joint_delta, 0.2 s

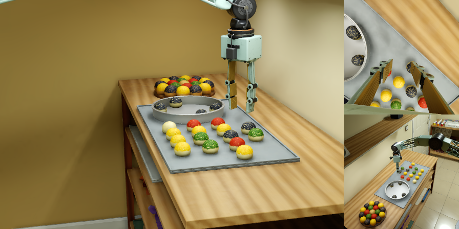R joints -1 72 43 1 64 -33, 1113 28 103, 2 1 -100, 55 -83 0, 63. Torso joints 274. Base. Camera 520 -1830 630, 18 94 -28, 98 -19 -2

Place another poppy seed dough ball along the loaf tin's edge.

R517511481494508411500 B500500500
